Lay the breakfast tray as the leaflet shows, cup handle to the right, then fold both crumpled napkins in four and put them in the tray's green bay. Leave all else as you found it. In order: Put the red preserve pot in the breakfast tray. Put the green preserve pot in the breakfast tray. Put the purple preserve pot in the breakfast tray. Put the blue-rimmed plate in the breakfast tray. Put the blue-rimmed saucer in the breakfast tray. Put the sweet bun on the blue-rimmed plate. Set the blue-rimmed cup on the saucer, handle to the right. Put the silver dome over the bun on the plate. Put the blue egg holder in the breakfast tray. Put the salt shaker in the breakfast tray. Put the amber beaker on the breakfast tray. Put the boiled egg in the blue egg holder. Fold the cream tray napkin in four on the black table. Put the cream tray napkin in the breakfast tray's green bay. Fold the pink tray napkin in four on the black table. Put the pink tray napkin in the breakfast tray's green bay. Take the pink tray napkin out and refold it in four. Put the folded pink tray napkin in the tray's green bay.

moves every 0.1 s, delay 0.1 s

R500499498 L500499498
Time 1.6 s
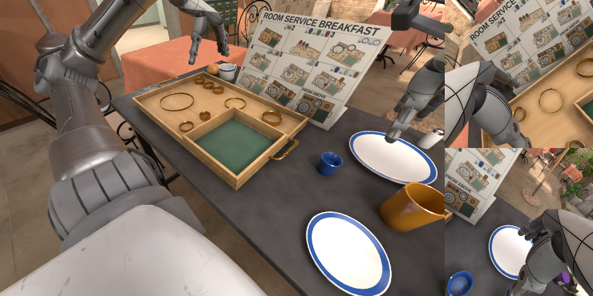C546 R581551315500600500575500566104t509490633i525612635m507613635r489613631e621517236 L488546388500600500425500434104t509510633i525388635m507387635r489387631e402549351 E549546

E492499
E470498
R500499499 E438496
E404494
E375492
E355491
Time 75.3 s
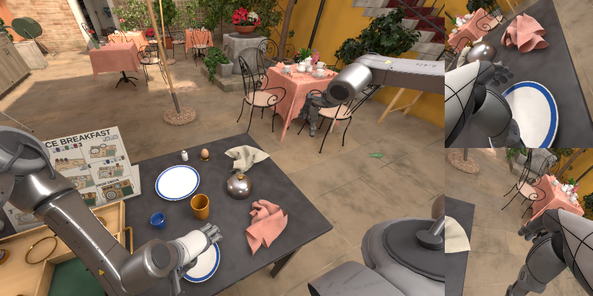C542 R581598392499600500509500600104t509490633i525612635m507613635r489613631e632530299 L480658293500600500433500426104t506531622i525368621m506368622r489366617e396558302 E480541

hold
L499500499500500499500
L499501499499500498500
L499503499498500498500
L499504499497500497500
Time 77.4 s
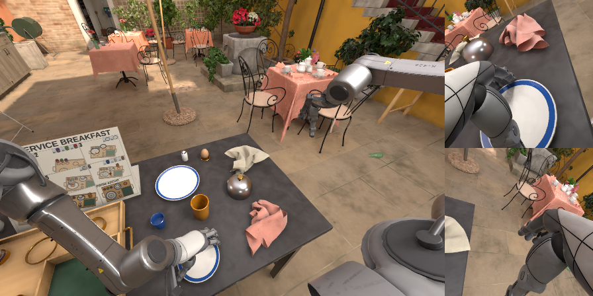C542 R581598392499600500509500600104t509490633i525612635m507613635r489613631e632530299 L480661293507600494433500426104t507527626i525379629m506377629r489379627e390562299 E480541

Lt499484506i499507502r500502500
Lt499483506i499508503m500506502
Lt499484506
Lt499484506r501501500
L499499499t499484506
L499496499t499484506r501500500
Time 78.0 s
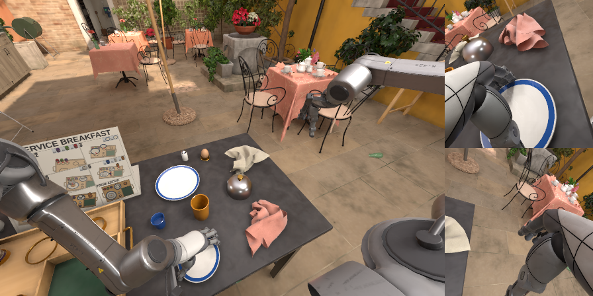C542 R581598392499600500509500600104t509490633i525612635m507613635r489613631e632530299 L480661293507600493433500426104t507525627i525379629m506378629r489379627e390561299 E480541

L499491499t499484506
L499483499t499484506e500484501
L499476499t499484506m500506502r500501500e501476502
L499469499t499484506e499469500
L498465499t498491503i500507503m500503501r500503501e497465498
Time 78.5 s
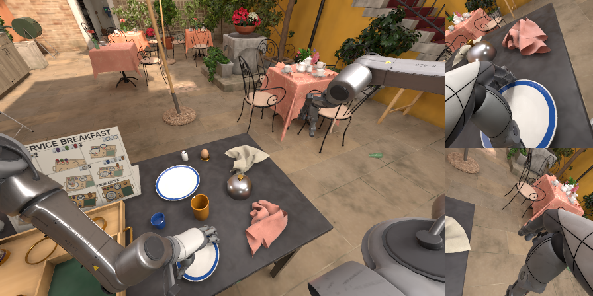C542 R581598392499600500509500600104t509490633i525612635m507613635r489613631e632530298 L480653293507600494433500426104t508513632i524385632m506382630r489379627e390552299 E480541

L491462500t497496500i500505502m500501500r500502501e491459492
L487469501500499499500t500503499i501493498m500497501r500501501e487465488
L491482501t500498500i500494499m500501503r500503502
L497495499500500500500t500500501i500498501m500505504r500506504
Li500507504m500504503r500510503
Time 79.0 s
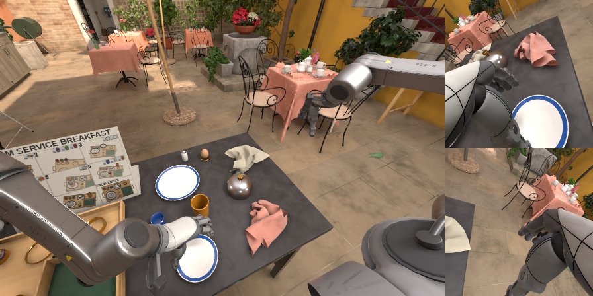C542 R581597392499600500509500600104t509490633i525612635m507613635r489613631e632530299 L477639294508599494433501426104t509508633i525383632m506384634r489383629e386539296 E480541

Li500505503m500505502r500504502
Lt500498500i500505501m500505500r500504501
R499498498 Li500501500m500502500
Lt500490502i500504501m500502500
Lt500501500i500498499
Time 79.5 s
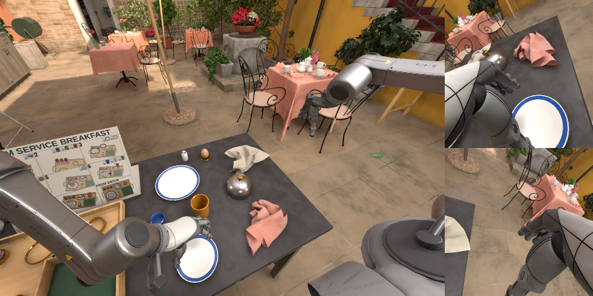C542 R581598392499600500509500600104t509490633i525612635m507613635r489613631e632530299 L477640293508600494433500426097t509505634i524394637m506390635r489390632e386539296 E480541

Lt500497501i500495499m500502501
Lt500493501i500498500m500504501
Lt500502499i501495498m500501500
Lt499501500i501496499
Lt499507498i501497499
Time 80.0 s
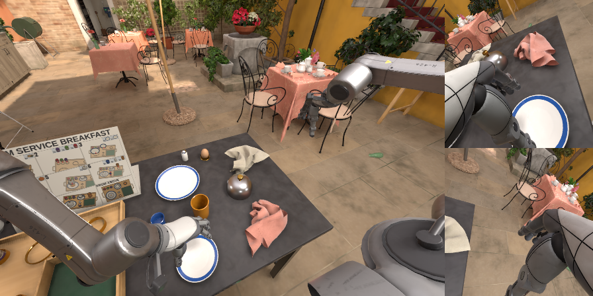C542 R581598392499600500509500600104t509490633i525612635m507613635r489613631e632530298 L477640293507600494433500426093t510501635i525393636m506393636r489390632e386539296 E480541

Lt500501500i500499499m500499500
Lt503482503i501488495m500492500r499498499
Lt509445501i502475488m500477498r498487496
Lt515414485i503465479m499460488r496477492
Lt517413468i503470477m499455477r494466483
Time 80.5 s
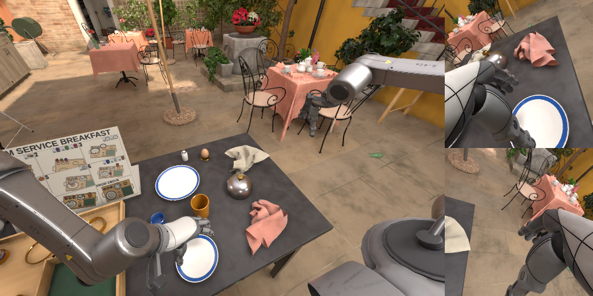C542 R581598392499600500509500600104t509490633i525612635m507613635r489613631e632530299 L477640293508600494433500426074t517457637i527367624m506368633r487378628e386539296 E480541

Lm499468479r494468480
Lm499485488r496478484
Lt502490491i500495494m499493494r498489489
Lt502494493i500496496
Rt500501500i500502499 Lm500498498
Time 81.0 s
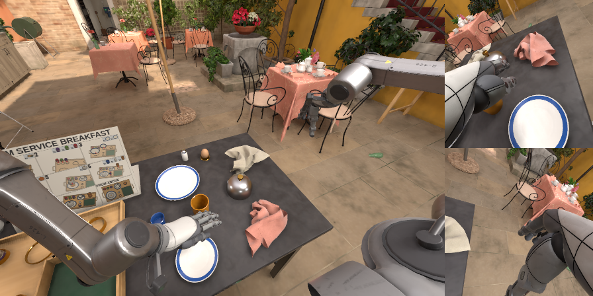C542 R581598392499600500509500600104t509490633i525612635m507613635r489613631e632530299 L477640293508600494433500426042t529399605i529347606m505335611r481345607e386539296 E480541

Rt502515504i501507497m500507499r500502499 Lt501497497r500499499
Rt509554503i502524488m499522496r498512496 Lt500500501
Rt516588488i503537476m499541485r496528487 Lt500500501
Rt518593469i503534474m498538482r494534481 Lt500500499
Rt514567464i502521480m499529480r495524485 Lt500499499
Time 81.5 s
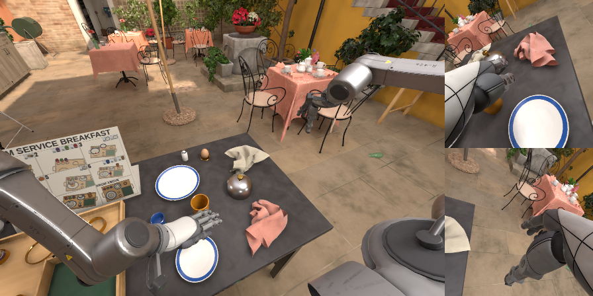C542 R581598392499600500509500600072t519555634i527642618m506644627r486633624e632530299 L477640293508600494433500426041t530396602i529345604m505334610r481344605e386539296 E480541

Ri501508491m499513489r497512490 Lt500499499
Ri500501499m500507493r498508492 Lt501496496
Ri500500499r499507493 Lt500499498
R499497498i500500499 L499498499t500501500
R499492498e499495502 L499492499e499493500
